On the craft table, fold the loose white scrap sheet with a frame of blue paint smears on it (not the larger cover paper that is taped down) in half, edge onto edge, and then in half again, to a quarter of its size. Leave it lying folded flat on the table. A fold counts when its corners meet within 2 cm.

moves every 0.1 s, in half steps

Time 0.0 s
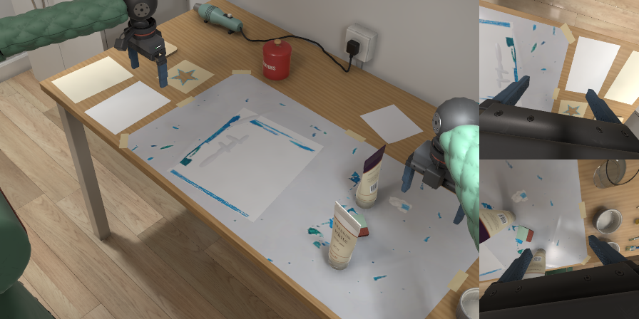C544 R592718445500600500571500430110e589678319 L434725564500600500429500570110e317686518

R500498496 L500496496
L500496496
hold
R498498498e500498514 L500498498e513492505
Re501494512 Le509488507
Re500490514 Le512486503
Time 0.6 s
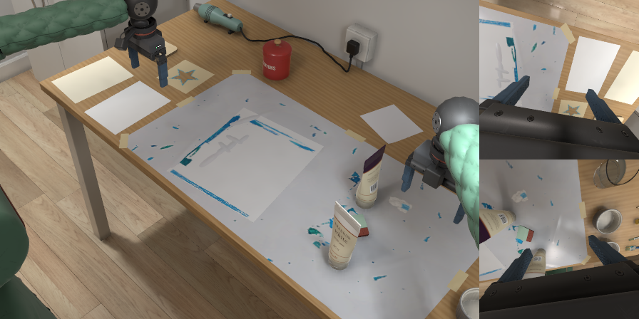C544 R592718445500600500571500430110e589676319 L434725564500600500429500570110e317684518

R500502496e499492512 Le512488503
Re499486512 Le514476504
Re499486512 Le510476503
Re499482512 Le514472504
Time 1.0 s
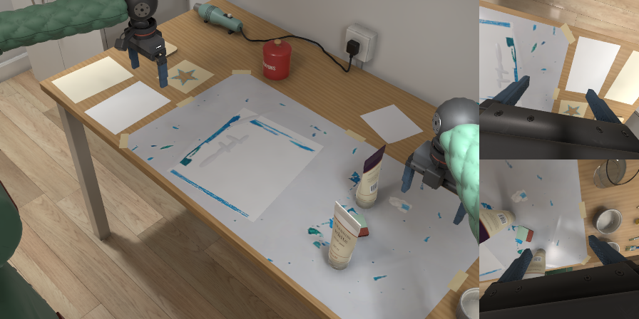C544 R592718445500600500571500430110e589672318 L434725564500600500429500570110e316679518

Re500484514 Le513472505
Re499482512 Le514472504
Re499480512 Le514472504
Re498480514 Le515472506
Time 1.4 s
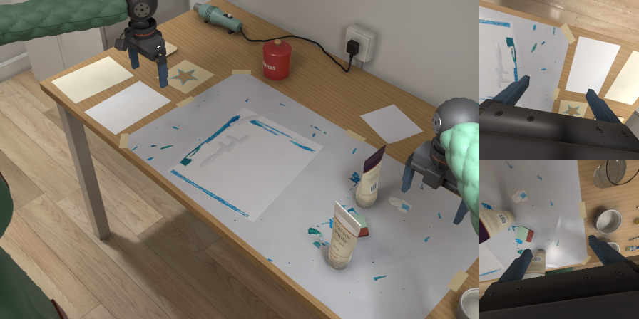C544 R592718445500600500571500430110e589667318 L434725564500600500429500570110e316672518

Re498482514 Le515474506
Re498482514 Le515476506
Re498484514 Le515478506
Re498488514 Le517482506
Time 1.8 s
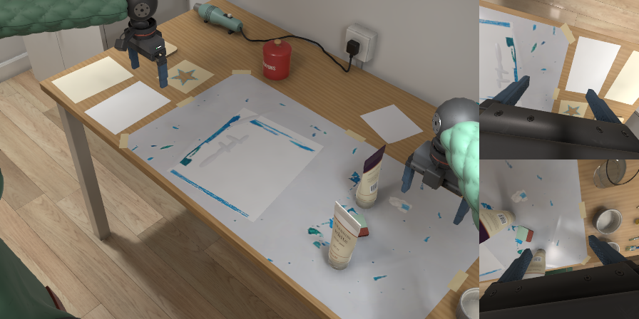C544 R592718445500600500571500430110e589662318 L434726564500600500429500570110e316665518

R500496498e498490514 Le517482506
Re498492516 L500494496e515488506
Re498496514 Le515494506
Re498498514 Le515496506
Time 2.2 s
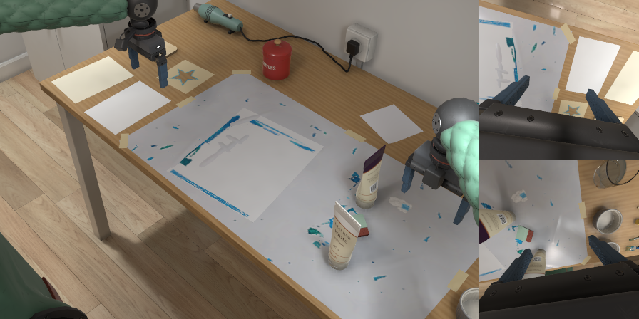C544 R592718445500600500571500430110e589659318 L434725564500600500429500570110e316662518

hold
hold
hold
hold
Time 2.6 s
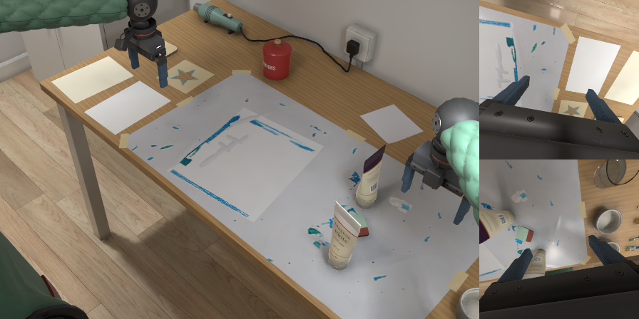C544 R592718445500600500571500430110e589658318 L434725564500600500429500570110e316661518

R465490528500500500460 L504498478506514501460
R431486559500498500460 L510500461512526503500
R416486571500496500460e486502589 L511504455516530504500
R416486571500498500460e484500589 L513504455516532504500e511504505
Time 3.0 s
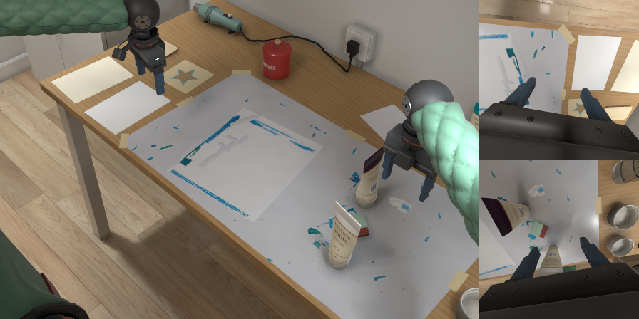C544 R578716458500600499572500431068e588658329 L436726557499600509443492582076e315660517

R418486570502498500479e482500591 L513502453514532504500
R420488568e478508592 L513504453514530504500
R422480570e476498594 L515496455514530502500e512506503
R420488568500498500500e474502592 L513504453514530504500e510516503
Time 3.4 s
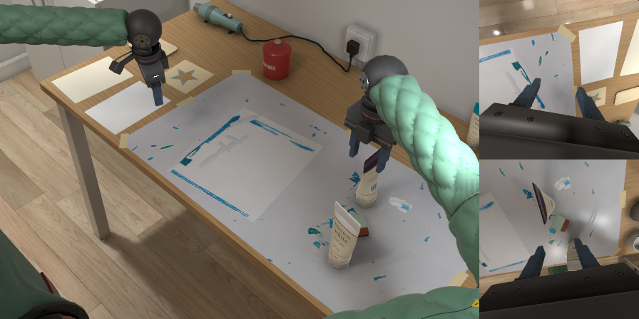C544 R561714473500600500573500431057e584657346 L439728547500598520464482591070e315660517

R418486570e468502593 L513504453514532504500e515510506
R420484570502498500500 L515500455514532504500e513504505
R418492570 L515502453514530504500
R418502570500498500500 L515502451514530504500
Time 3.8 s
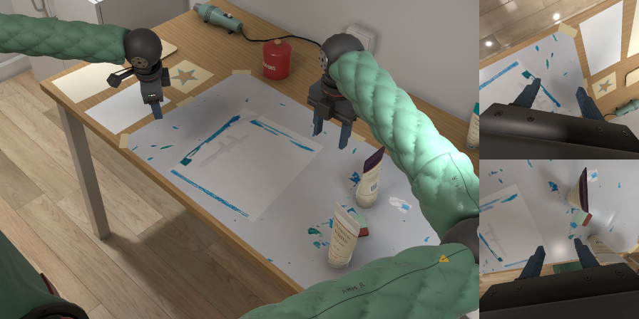C544 R545712487500600500574500432057e577656364 L442729539502596529484472595070e315662517

R422518566500498500500 L515502453514530502500
R425532564502498500500e450524585 L515504453514532502500
R429546561502498500500e449528581 L515504453514532504500
R433554557e445534581 L513504455514530504500
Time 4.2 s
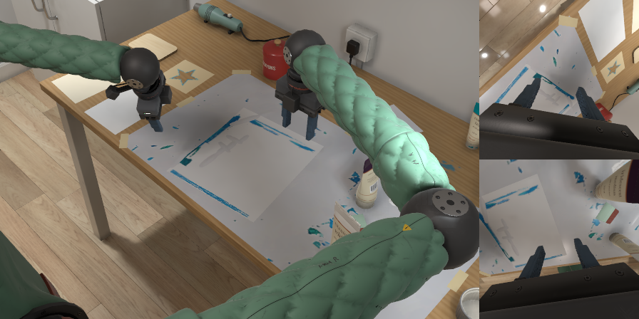C544 R529719502500600500575500433057e567660381 L445730529508592537507462592070e316663518

R434562555500498500500e441544576 L513508455514530504500
R436560555e437544576 L513510455514530502500
R436562555502498500500e436542571 L511514451518528498500
R436562553502498500500e432540571 L512516447521524494500
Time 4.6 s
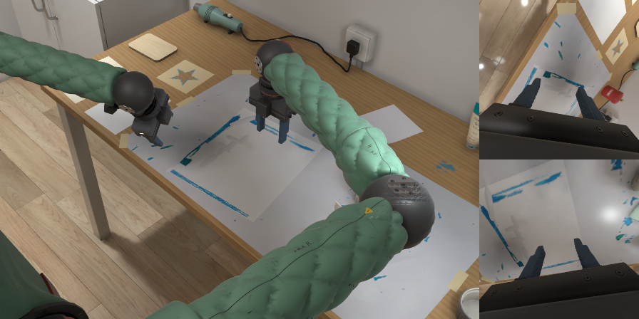C544 R512736517500600500576500435057e556668395 L448734519518586547529450581070e317665518

R438562552 L512522443523520490500
R442568548502498498500 L512528441525516489500
R456580537 L510532441526516487500
R469588525e442554538 L509534439526516485500
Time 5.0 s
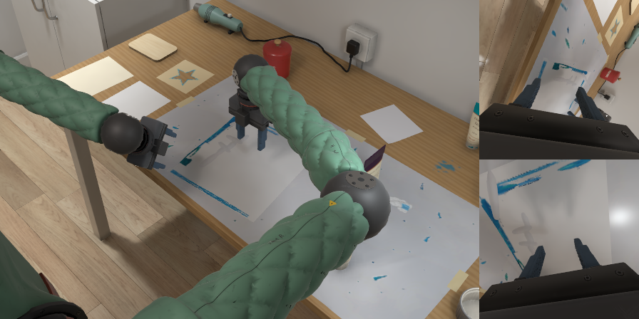C544 R501753527500600500576500435057e543677407 L451741506532574559533433566070e319671518

R487578513e455546525 L507536440526516485500
R496566502e466542516 L507534438528518487500
R500550496e475534511 L507534438528518487500
R500534496 L506532442526516487500e523546496
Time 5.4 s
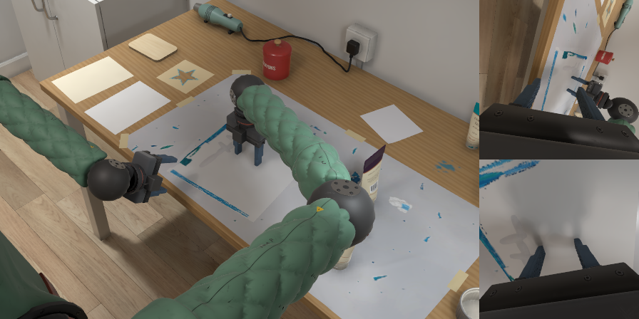C544 R500766528500600500576500435057e538684409 L452749494547558567533418547070e322681517

R500514498 L504520464515510490500e514526498
L502506486
R500512498
hold
hold
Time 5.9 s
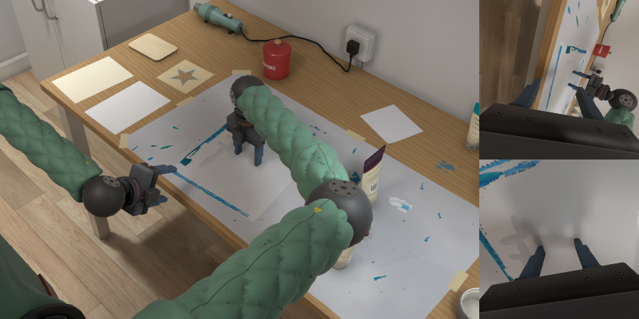C544 R500766528500600500576500435057e537685409 L452751491551553568531415543070e324684517

R500512496500500500500
L500494498
hold
hold
L500496498502500500500
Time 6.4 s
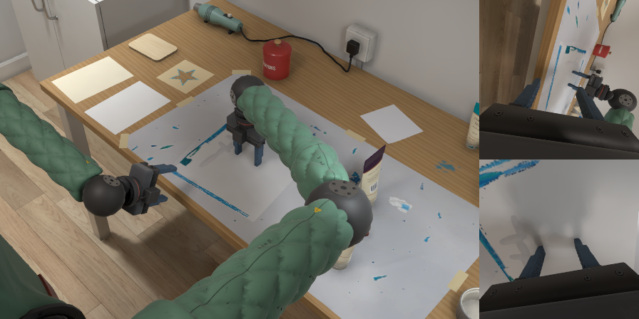C544 R500766528500600500576500435057e537685409 L452751491551553568531415543070e323684517

hold
hold
R500508498 L512518485507506495500
R498506496 L525538473513512489500
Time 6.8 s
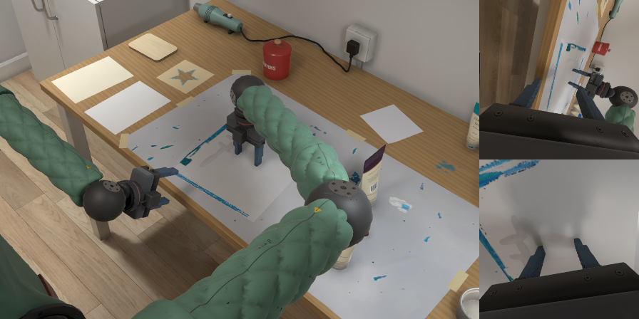C544 R500766528500600500576500435057e537685409 L454754489554549568530413538070e325686517

R498506484500508500500 L530546469515516488500
R493506469500518500500 L529540473515516488500
R488506448500522500500 L528542481513512487500e530534497
R481506434500520500500 L529538491511508489500
